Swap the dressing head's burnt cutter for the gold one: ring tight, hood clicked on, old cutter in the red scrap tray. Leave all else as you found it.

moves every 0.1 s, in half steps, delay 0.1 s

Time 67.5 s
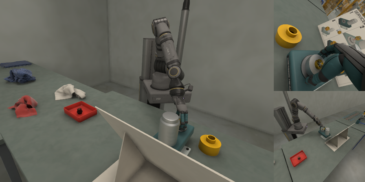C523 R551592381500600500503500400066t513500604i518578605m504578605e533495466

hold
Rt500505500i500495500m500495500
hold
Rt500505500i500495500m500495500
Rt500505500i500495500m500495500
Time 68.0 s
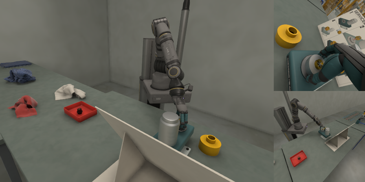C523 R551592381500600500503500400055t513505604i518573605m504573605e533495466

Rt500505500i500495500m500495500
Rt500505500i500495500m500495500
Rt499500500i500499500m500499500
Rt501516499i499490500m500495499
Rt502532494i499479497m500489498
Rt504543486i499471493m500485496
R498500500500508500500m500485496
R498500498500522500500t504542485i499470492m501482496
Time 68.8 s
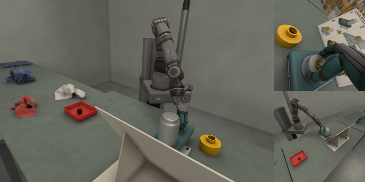C523 R551592381500600500503500400047t513510605i518569605m503570605e534495466

R498498498500538500500e528496497
R498498498500546500500
R498498498500550500500
R498498498500552500500
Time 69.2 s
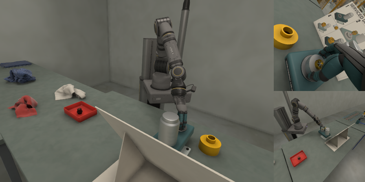C523 R551592381500600500484500401047t513510605i520569605m504570605e538495465

R498498498500552500500
R498498500500552500500
R498498500500550500500
R498498500500550500500
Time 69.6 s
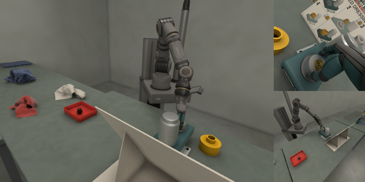C523 R551592381500600500456500410047t513510605i520569605m504570605e541496463

R498498500500550500500t505543484
R498500500500552500500
R498498500500552500500
R498498500502552500500
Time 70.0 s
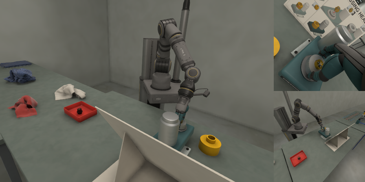C523 R550592381501600500433500426047t513510605i520569605m504570605e542497459

R498498500502550500500
R498498500500550500500
R498498500500550500500
R498498500500550500500
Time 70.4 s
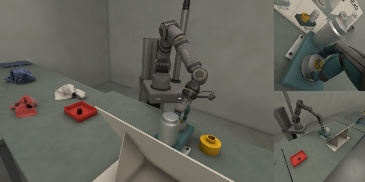C523 R550592381500600500415500447047t513510605i520569605m504570605e544500455

R498498500500550500500
R498498500500550500500
R498498500500552500500
R498498500500552500500e505528468
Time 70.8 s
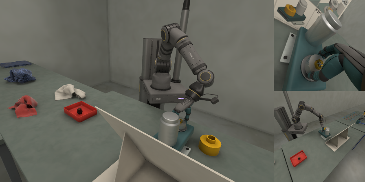C523 R550592381500600500404500473047t513510605i520569605m504570605e546504450

R498498500500550500500
R498498500500550500500
R498498500500550500500
R500498500500550500500
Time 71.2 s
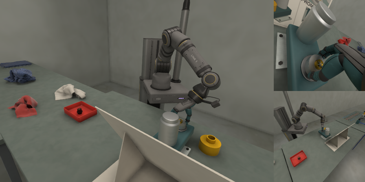C523 R550592381500600500400500501047t513510605i520569605m504570605e547509445

R498498500500550500500
R498498500500550500500
R498498500500550500500
R498498500500552500500
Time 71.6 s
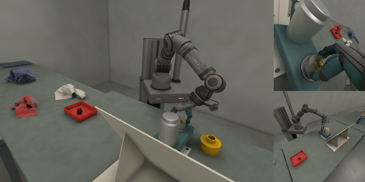C523 R550592380500600500404500529047t513510605i520569605m504570605e548513441

R498498500500552500500t506543484i497471492
R500498500500552500500
R500498500500542500500
hold
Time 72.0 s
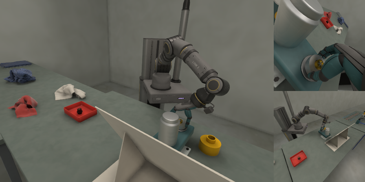C523 R550592380500600500416500555047t513510605i519569605m504570605e549519437

hold
hold
hold
Rt505533491i498477495m500487497
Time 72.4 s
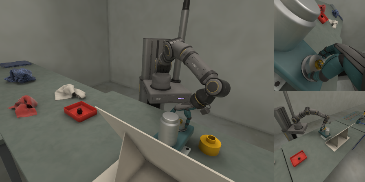C523 R550592380500600500421500561047t513510605i519569605m504570606e549520437

R500498500500498500500t502512499i499492500m500495500e492500500
R500498500500494498500t500499500i500501500m500501500
Rt500499500i500501500m500501500
R500498500500492500500t500499500i500501500m500502500
R500498500500492500500t500499500i500501500m500502500
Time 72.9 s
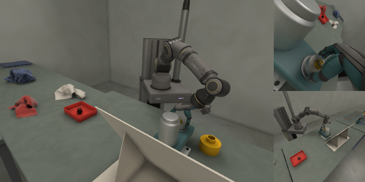C523 R550592380500600500419500559052t513508605i519572606m504572606e548519437

R500498500500492500500t500495499i500505500m500505500
R500500500500486500500t500490499i499511499m500510499
R500500500500448500500t500493500m500507500
R500500500500404500500t500497500i499504499m500503499
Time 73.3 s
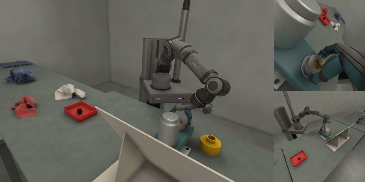C523 R550592380500600500416500554065t513501604i518579605m504579606e548517438

R500498502500368500500i500498500m500498500
R500498502500354500500i500495501m500497500e475416579
R500498502500348500500t500501500
R500498502500348500500
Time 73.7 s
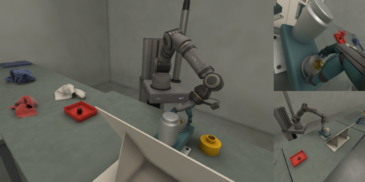C523 R550592380500600500401500488066t513500604i518579605m504578605e546505449

R502498504500348500500
R502500504500350500500
R502500504500360500500
R500500504500372498500e458480547
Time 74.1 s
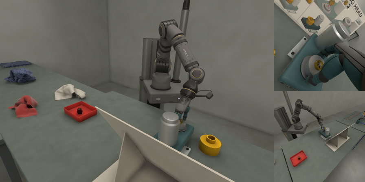C523 R550592381500600500443500418064t513501604i518577606m504578605e541496462

R500500504500382498500
R498502502500388498500
R498502498500392498500
R496498494498394496500
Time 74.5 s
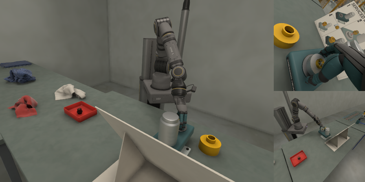C523 R551593382499600502506502400064t513501604i518577606m504578605e528497465

R496490492498390496500
R494486494496388494500
R492486494498414494500
R494492496498448494500e434598496
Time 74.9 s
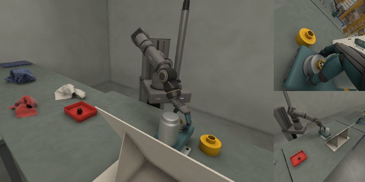C523 R551593381498600501562502422064t513501604i518577606m504578605e498521465

hold
R500500500
hold
hold
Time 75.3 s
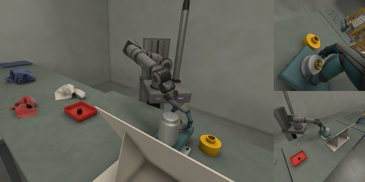C523 R550592381500600500573500432064t513501604i518577606m504578605e495526465

Rt500506501i500497500m500495500
hold
Rt500505500i500497500m500495500
Ri500497500m500495500
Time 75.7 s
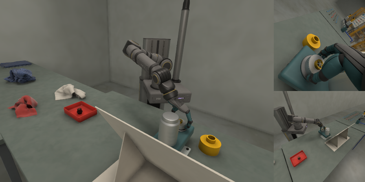C523 R550592381500600500573500432056t513506605i518574606m504573605e495526465

Rt500502500i500497500m500495500
Rt500504500i500497500m500498500
Ri500497500m500501500
Rt500499500i500496500
Rt500504500i500498500m500497500
Rt501521497i499487498m500491498
Rt503537491i499477496m500486497
Rt504543486i499473494m500485496
R500498500500508500500
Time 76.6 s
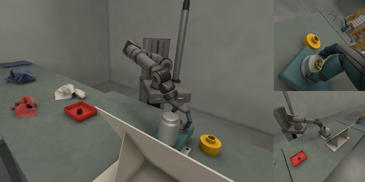C523 R550592381500600500573500432048t513509605i518570605m503570605e495526465

R500498500500524500500t504543485i499471493m501483496
R500498498500538500500
R500498498500548500500m501482496
R500498498500552500500
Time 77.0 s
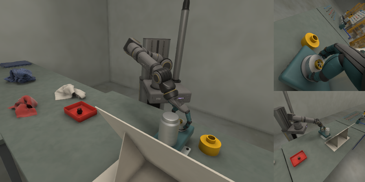C523 R550592381500600500564500423047t509510605i518569605m504570605e499519466

R498500498500554500500t509543484
R498500498500550500500
R500500498500496500500t513543484
hold
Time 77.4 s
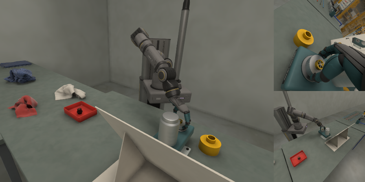C523 R551592381500600500542500409047t506510604i519569605m504570605e509508466

hold
R500500500
hold
R502500500500502500500
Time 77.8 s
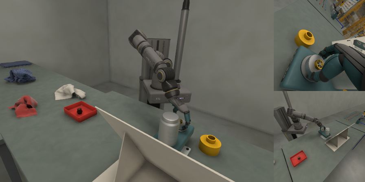C523 R550592381500600500552500414047t511509604i518569605m503569605e503513466

R502500500500508500500
R502500500500516500500
R502500500500522500500
R502500500500524500500t510544484m500483496
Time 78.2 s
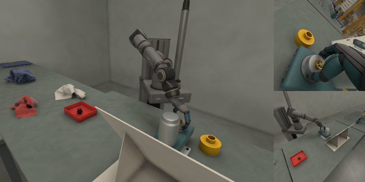C523 R551592381500600500548500412047t510509604i518569605m504570605e506510466

R500500500502526500500
R500500500502526500500
R498500500500522500500t515544484
hold
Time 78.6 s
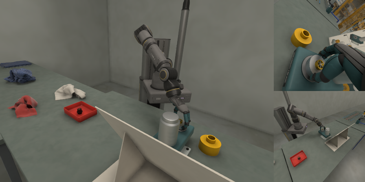C523 R551592381500600500537500407047t506510604i519568605m503570605e513504466

Rt518544484
hold
Rt519544483
hold
Rt514528494i497483497m500489498
Rt502505500i499497500m500498500
Rt500499500i500501500m500501500
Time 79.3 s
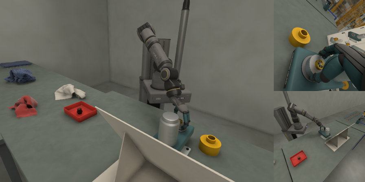C523 R551592381500600500534500406047t506510604i520568605m503570605e514503466

Rt500499500i500501500m500501500
Rt501498500i500502500m500502500
Rt501498500i500502500m500502500
Rt503492500i499507500m500507500
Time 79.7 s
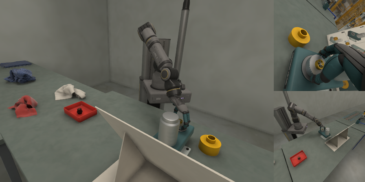C523 R551592381500600500533500405052t505507604i520571606m503573606e516503466

Rt505489500i499512500m500512500
Rt505492501i498510500m500509500
Rt504497500i499504499m500504499
R500490498t503500500i499498499m500498499
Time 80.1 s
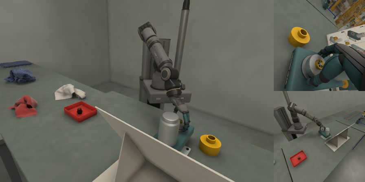C523 R551592381500600500532500405073t510497604i519583606m503583606e516503466

R500466498t502501500m500497500
R514450492t502503500i500497500m500496500
R549450480500498500500t501507501i500495501
R587470463500496500500t501502500i500497500m500499500e533502459
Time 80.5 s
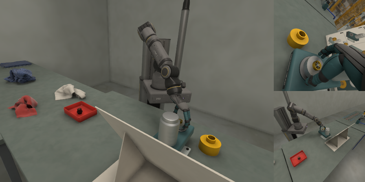C523 R551587381500600500532500405067t512499604i518579605m503579605e516502468

R622496450502494500500t500504500i500496500m500495500
R636516442500494500500t500511500i499493500m500496500
R634528444500494500500t500501500i500498500m500499500
R614534454498494500500t500502500i500498500m500496500
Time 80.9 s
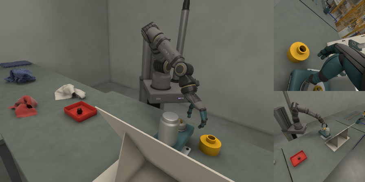C523 R570586373500600501535501406054t513507605i518573605m503575605e525505455

R575542468t501513499i500490500m500494500
R539544483t500500499i500499500m500499500
R514532494t500498500m500499500
R502518498
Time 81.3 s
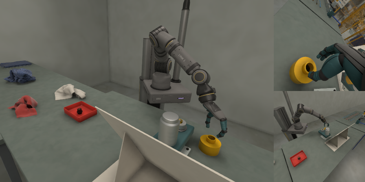C523 R582593368500600500537500407046t513512604i518568605m503572605e532508448

hold
hold
hold
hold
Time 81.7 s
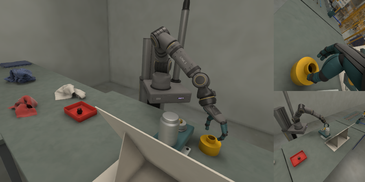C523 R582594368500600500537500407052t513507605i518572605m503572605e532508448

hold
hold
R498498500
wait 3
R498508500
R498518500
R496530500
R496534500
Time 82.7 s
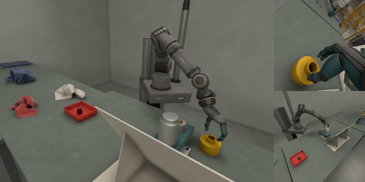C523 R582597368500600500537500407052t513507605i518572605m503572605e532509447

R496532500
R496526500e500512490
R498518500e496510492
Re496506496
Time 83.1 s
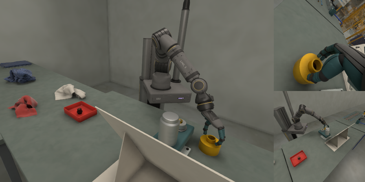C523 R581601368500600500537500407052t513507605i518572605m503572605e533510446

hold
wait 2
Rt500502500i500497500m500497500
Rt500504500i500495500m500495500
Ri500495500m500495500
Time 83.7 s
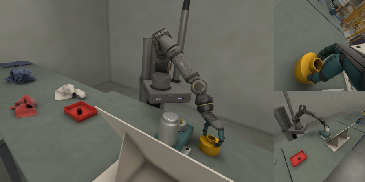C523 R581602368500600500537500407051t513508605i518570605m504571605e533511445

Rt500504500i500495500m500495500
Rt500504500i500495500m500495500
Rt500504500i500495500m500495500
Rt500504500i500495500m500495500
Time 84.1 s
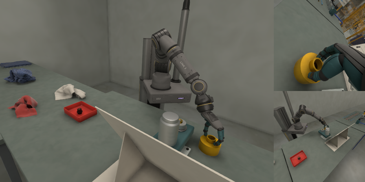C523 R581602368500600500537500407040t513512605i518564605m504564605e533511445

Rt500504500i500495500m500495500
Rt500505500i500495500m500495500
Rt500505500i500499500m500495500
Rt500501500i500499500m500499500
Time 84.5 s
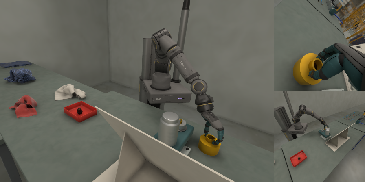C523 R581602368500600500537500407030t513516605i518559605m503559605e533511445

Rt500511498i500493498m500497499
Rt501521494i499486496m500494497
Rt502528491i499482494m500491496
R500494500
R500476500t503527491i500481494m500490497
R498452500
R494418502
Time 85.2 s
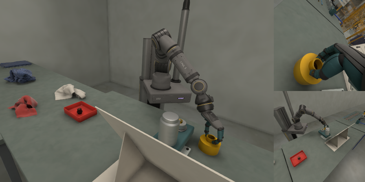C523 R581600368500600500537500407028t513518604i518559605m503558605e532510446

R484390505
R453382518t502524493i498483495m501491497
R419386533t503526491i498481494m501490496
R388400546e421470595
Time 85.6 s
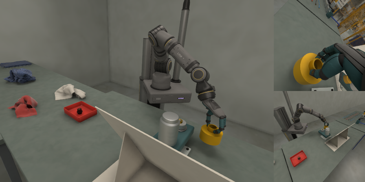C523 R578584369500600500537500407028t513518604i519558605m503558605e526504455

R372412554502498500500
R374432552m501490497
R386454546
R419500533
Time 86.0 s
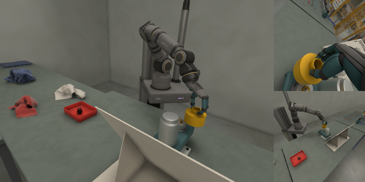C523 R558570377500600500537500407028t513518604i519558605m503558605e514502471

R451540520
R478564509
R492562504
R498542500
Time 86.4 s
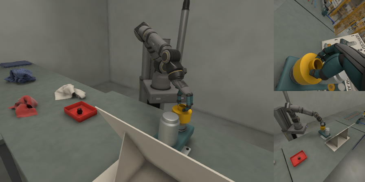C523 R550575381500600500538500407028t513518604i519558605m503558605e511503473

R500522500
hold
hold
hold
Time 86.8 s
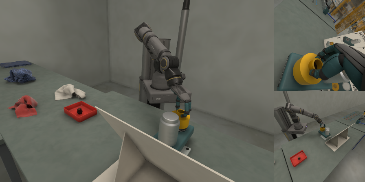C523 R550580381500600500538500407028t513518604i519558605m503558605e511503472

R500504498
R500510496
R502514496
R502516496
R502518498
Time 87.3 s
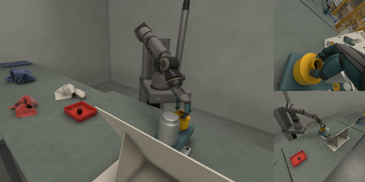C523 R550581381500600500538500407028t513518604i519558605m503558605e511504471

R500518498
R500518500
R500518500
R500518500
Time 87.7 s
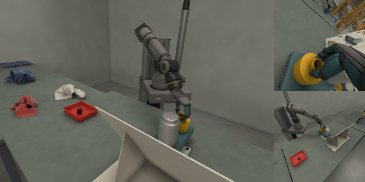C523 R551584381500600500538500407028t513518604i519558605m503558605e512504469

R500520500
R500524500
R498528500
hold
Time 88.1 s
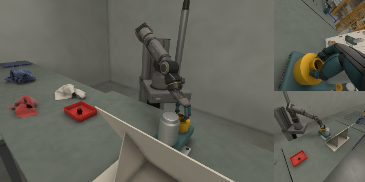C523 R551585381500600500538500407028t513517604i519557605m503557605e512504469

R498526500
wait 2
R498518500
R498512500
R498504500
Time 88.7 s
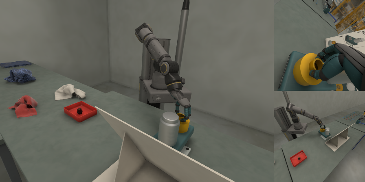C523 R551585380500600500538500407028t513516604i519556605m503557604e512504469

R498498500
R498494500
R500492500
hold
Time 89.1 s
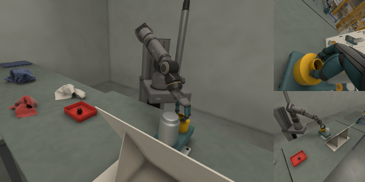C523 R551584381500600500538500407028t513517604i519557605m503557605e512504469

hold
hold
R500498500
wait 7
Rt502527492i498484495m501492497
R500500500t501513498i499492498m500496499
Rt500499500i501500500m499500500
Ri500501500m500501500
Rt500499500i500502500m500502500
Rt500499500i500502500m501502500
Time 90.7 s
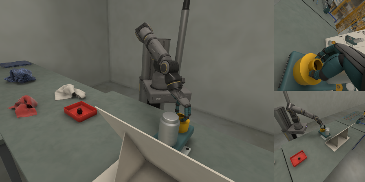C523 R551584381500600500538500407033t513514604i520560605m503559605e512504469

Rt500497500i500503500m500503500
Rt500493500i499509500m500510500
Ri499510500m500511500
Ri499508500
Ri499504500
